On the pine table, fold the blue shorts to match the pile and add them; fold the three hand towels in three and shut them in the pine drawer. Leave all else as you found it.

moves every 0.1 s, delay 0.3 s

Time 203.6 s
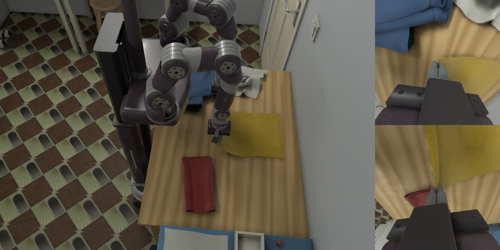C555 R525812443500600500600500491006e526685444 L530812500500600500600500491006e525686503

R486511501 L486511502
R492505501 L492505501
hold
R498500500
hold
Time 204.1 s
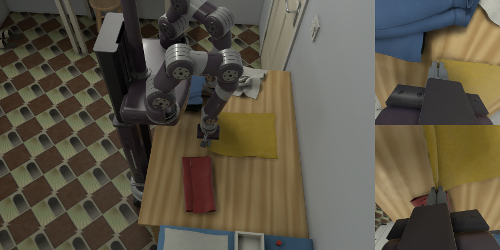C555 R517820444501600500600499491006e528694445 L522820500500600500600500491006e523693499

R499499500
hold
R500497500 L500498501
R503494500e487492498 L503494500e501499501
R507489500e488493498 L507489499e497490506
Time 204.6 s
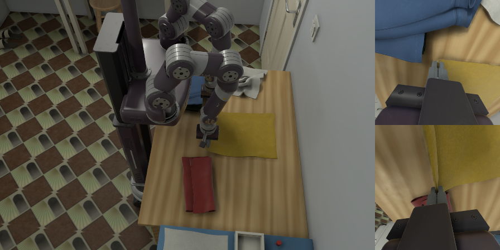C555 R516820444501600500600499491006e528694445 L522820500500600500600500491006e523693499

R511484499e491482497 L511484499e498485509
R515481499500500501500 L516482499
R518483499 L518484498
R518487499 L518487498
R519491499 L519491498
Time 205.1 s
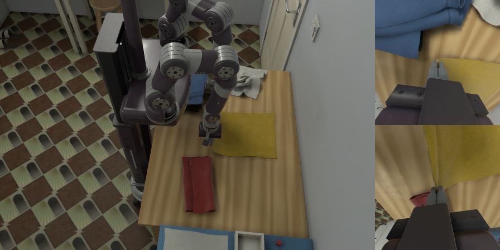C555 R521814443500600500600500491006e524687444 L527813500500600500600500491006e523687502

R520495498500500502500e500497499 L520495498500500501500e515497501
R520499498500500504500e507502497 L521499498501500503500e515502503
R522502498500500505500e513505497 L522502498500500505500e513506506
R523503498500500505500 L523503499500500505500
R524504499501500505500 L524504499500500505500
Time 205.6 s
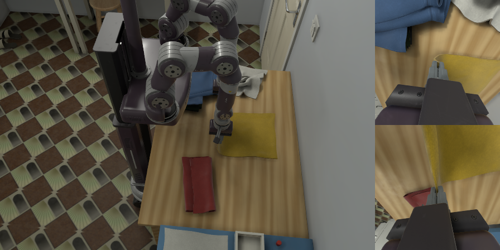C555 R532810442497600500600503491006e524683442 L537810499498600501600502490006e528684505

R522505499501500505500 L522505498501500505500
R521506498500500505500 L520506498501500505500
R519508498500500505500 L519508498501500505500
R517510499501500506500 L517510499500500506500
R515513499501500506500 L515513499500500506500
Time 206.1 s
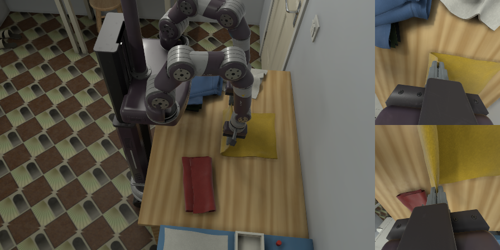C555 R544812441487599501599513491006e531689441 L549812498488599502599512490006e536690507

R514516499500500506500 L514517499501500506500
R512520499500500506500 L512520499501500506500
R510520499500500506500 L510520500500500506500
R507516499501500504500 L507516500500500505500
R504510500500500502500 L504510500
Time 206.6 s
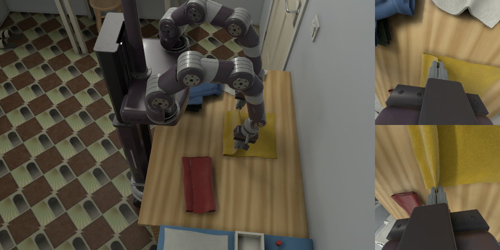C555 R552821440475597502596525491006e539701440 L558820497476597503597524491006e544703507

L501504500
R499500501500500500500
hold
hold
hold
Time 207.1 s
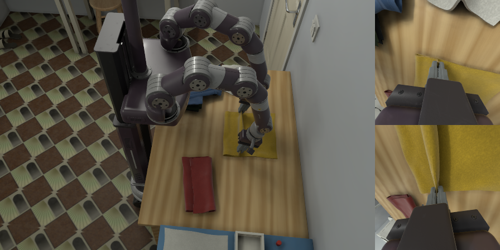C555 R555826440471596502595530491006e541708440 L560825497472596503595529491006e546709508

hold
R500499500 L500500500
L500500500500500501500
L499499500
hold
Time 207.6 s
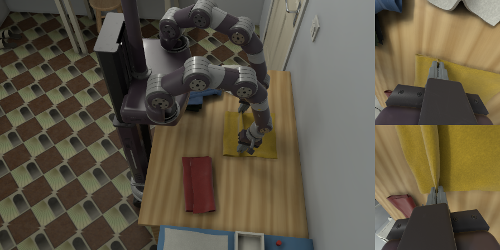C555 R555826440471596503595529491006e542708440 L561826497472596503595528491006e546710507

hold
R499500501500500499507 L499500500500500499508
R500500501500501498527 L500500500500500498527
R502500500500501496500 L501500500499500496500
R503499500500500495500 L502499500499500494500
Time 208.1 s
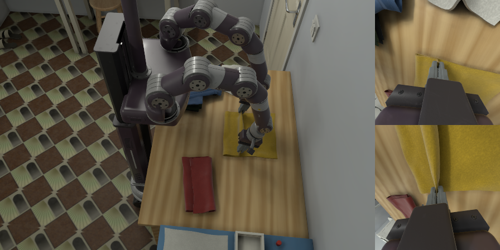C555 R555826440471596503595529491013e542708440 L561826497471596503595529491014e546710507

R504496500499500493500 L504497500499500493500
R506494500499500492503 L507493500499500492503
R509490499499500492500 L509490500499500492500
R512488499499500492500 L511488500500500492500
R514485499499500492500 L514485500500500492500
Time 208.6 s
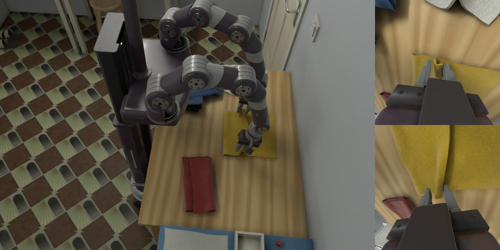C555 R557825440481598502598519490036e540705440 L563825496481598501598519490036e545706508

R515483499499500492500 L515483500499500492500
R513484499500500494500 L514484500499500494500
R510488499500500496503 L510488500500500496503
R505493500 L505493500
L501497500500500499500
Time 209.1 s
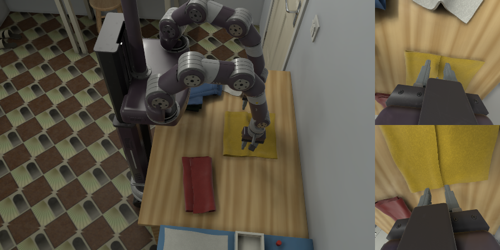C555 R564818439494600501599506490036e537697440 L570817496495600500599505490036e543699509

hold
hold
hold
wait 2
R506499499 L506500500
R514500499 L513500499
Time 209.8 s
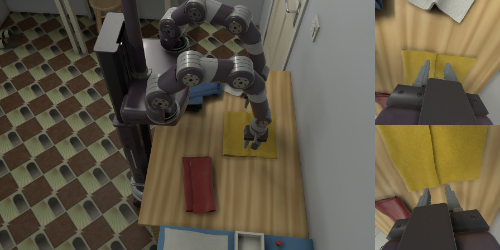C555 R566816439496600501599504490039e537696440 L571816496497600500599503490039e542698509

R523500498 L522500499500500501500
R529501498 L529501498
R531501498 L531502498500500501500
R529502498500500500500 L529502498
R526503498500499501500 L526503498500500500500
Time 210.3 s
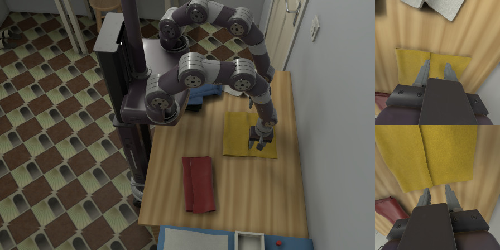C555 R575816438495600501599505490039e540700439 L580816495495600500599505490039e546702509

R524504498 L525505498500500500500
R523509498 L523510498
R521515498 L521515498
R516516499 L515516499
R510513500 L510513500
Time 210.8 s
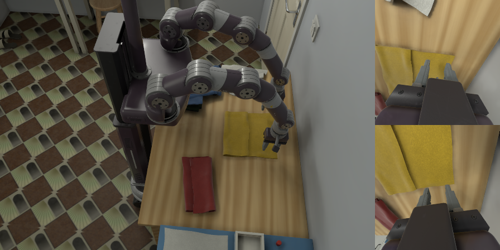C555 R589819437494600501599506491039e545711439 L595819494494600501599506491039e551714510

R504506500 L504506500
hold
R499499500
hold
hold
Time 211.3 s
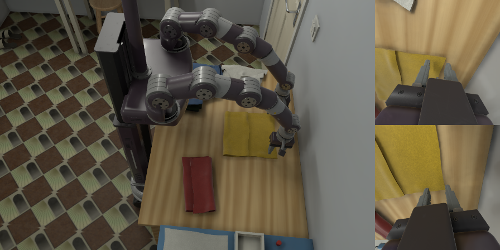C555 R594825436494600501599506491039e547720438 L600825494494600501599506491039e552723510

hold
R499503501 L499504500
R499507501 L499508500
R499510501 L500510500
R499510500500501500500 L500509500
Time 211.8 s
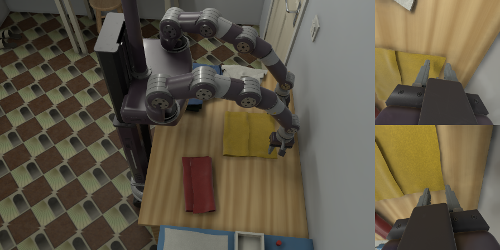C555 R594825436494600501599506491039e547720438 L600825494494600501599506491039e552724510

R499509500 L500509499500500500500
R499509500 L500509499
L499505500
R499501501 L499501501
hold
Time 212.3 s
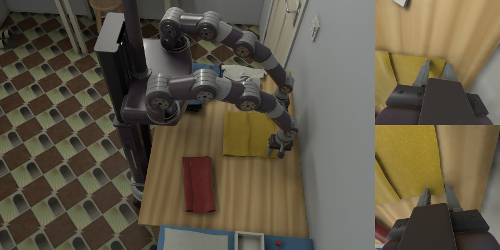C555 R595831436494600501599506490039e547726438 L600831493494600501599506491039e552730510

hold
R499499500
hold
hold
L498499500
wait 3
R499500500
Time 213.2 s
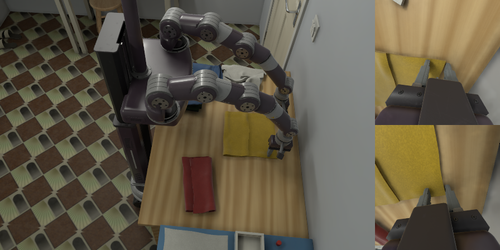C555 R595831436494600501599506490039e547727438 L600831493494600501599506491039e552731510

R499501500 L498501501
R499502500 L498502501
R498502501499500500497 L499502501
R498502501 L499502501
R498502500500500500500
R499502500 L499502501500500500497
L499502500500500500496
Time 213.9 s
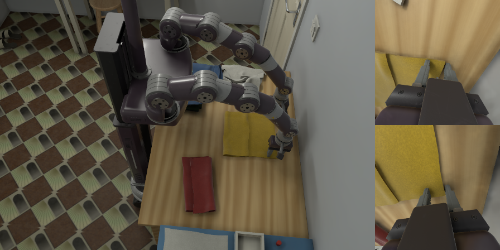C555 R595832436494600500599506490036e547728439 L600832493494600501599506491039e552732510

hold
R499502500500500500503 L499502501500500500503
hold
hold
R499502500500500500497
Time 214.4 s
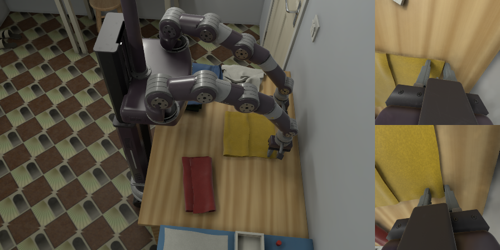C555 R595832436494600500599506490036e547728439 L600832493494600501599507491035e552732510

hold
hold
R499502500500500500496 L499502500500500500495
L498502500
R498502500500500501494 L498502500500500500492
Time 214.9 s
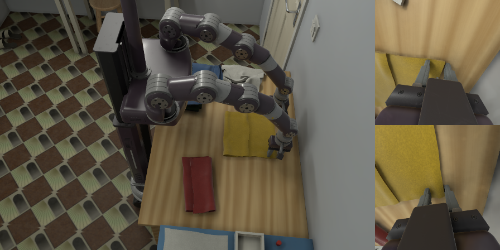C555 R595832436494600501599506490036e547728438 L600832493494600501599507491038e552732510

L498502500500500501500
R498502500500500501494 L499502501500500502494
R498502500500500502500 L498502501500500502500
R498502500500500502494 L498502500500500502493
R498502500500500503500 L498502500500501502500
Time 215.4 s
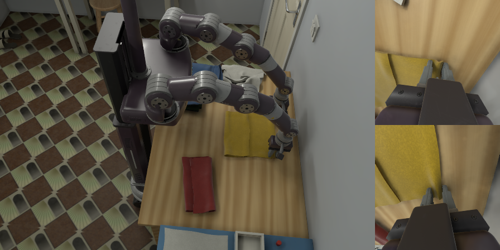C555 R594832436493600501599507490021e547729438 L600832493492600501599508491021e553733510

R498502501500500503493 L499503500500501502493
R498502500500500502493 L499502500500500501493
hold
hold
hold
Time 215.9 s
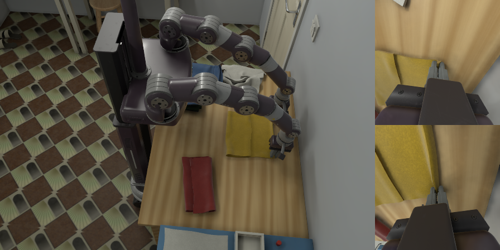C555 R594832437488599501599512490007e547732438 L600832493488599501599512490007e553736511

hold
hold
hold
hold
hold
hold
hold
hold
hold
L499502500
hold
hold
hold
R499502500
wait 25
R498502500
hold
hold
hold
hold
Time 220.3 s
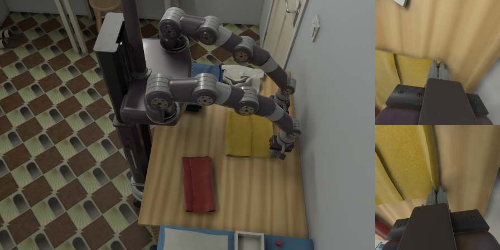C555 R594832436488599501599512490007e547732438 L600832493488599501599512490007e553736511

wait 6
R498503500
hold
hold
R497497500500500499500 L498498500
R496491500500500498500 L497492500500500499500
R494483500499500497500 L494484500500500497500
R491476501499499497500 L491476501500500496500
R488474501500499497500 L488474501500500496500
R487477501500500497500 L487477501500500497500
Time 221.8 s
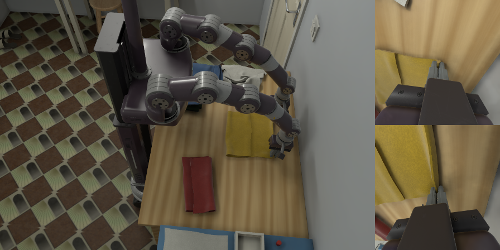C555 R593829436490600501599510490007e547725438 L599829493490599501599510490006e553729510

R487480500500500497500 L486480502500500497500
R485482501500500497500 L485482502500500498500
R482483501500500497500 L482483501500500498500
R480484501499500498500 L479484501500500497500
R477485501499500498500 L476485502500500497500
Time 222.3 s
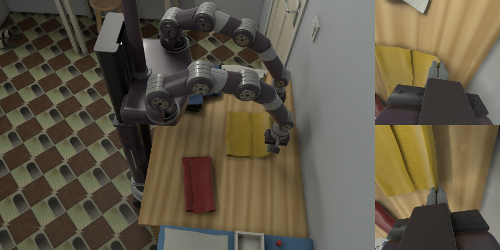C555 R587818437497600501600503491007e544708439 L593818494496600500599504490006e550710510

R476486502500500497500 L475487503500500498500
R476489502500500497500 L475490502500500498500
R476493502500500498500 L475493502500500497500
R476497502500500498500 L475497502500500497500
R476501501499500497500 L475501502500500497500
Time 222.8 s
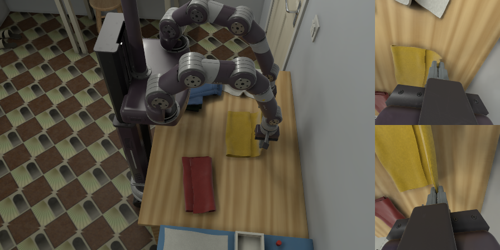C555 R576811438502600500600498491006e537695439 L581811494502600500600498490006e543697509

R476505501499500497500 L475505502500500497500
R476508502500500497500 L475508502500500497500
R476510502500500497500 L476510502500500497500
R477512501499500497500 L477511502499500497500e496504495
R479513502500500497500 L478512502
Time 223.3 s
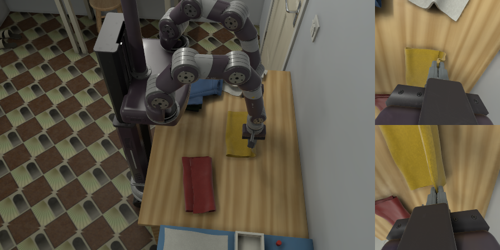C555 R564813438508600499599492491006e533691440 L568813495508600500599492490006e537692508

R480514502500500498500 L479514502500500499500
R481516501499500498500 L481516501500500498500
R482516501 L482517502500500498500
R485514501500500498500 L485514502500500498500
R490510501 L490510501
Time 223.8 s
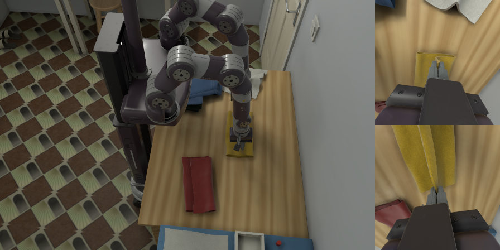C555 R553820439512599499599488491006e525697440 L558820496512599499599488490006e531697507

R495505500 L496505501499500499500
L499502501
hold
L498499501
hold
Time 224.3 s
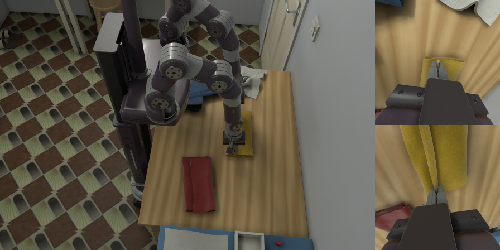C555 R549825439514599499599486491006e520702441 L554825496514599499599486490006e525703508

R499499500500500500508 L498499500500500500508
R499499501
R499498501500500500520 L498498500501500500521
R498495501500500501500 L498494501501500501500
R499489501500500502503 L498489500500500503503
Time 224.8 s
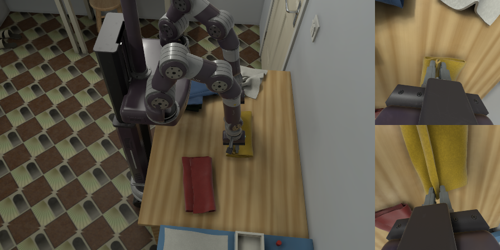C555 R549825439514599499599486491014e520701441 L553825496514599499599486490014e525703508

R500481501500500504500 L501481500500500504500
R501476502500500506500 L503476501501500505500
R502475503500501506500 L504475502501500506500
R503477504500502505500 L506478504501501506500
R507480507501502505500 L509480507501502504500
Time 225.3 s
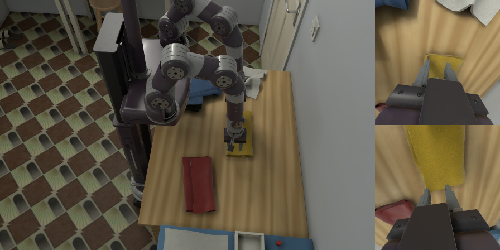C555 R549818440509600499599491491038e527693441 L554818496509600500599491490039e531694506

R509483510501502504503 L510482508500502503500
R508487510500501503500 L509486506500502503500
R506491507500501502500 L506492504
L503496502500500501500
hold
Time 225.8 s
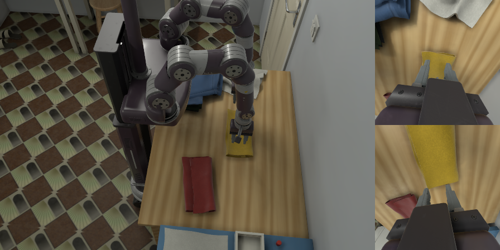C555 R553808443501600499599499488041e530685443 L558808499501600500599499487039e538685508

R499499500
R499499500
hold
hold
hold
R501499505500497500500 L498498505500503500500
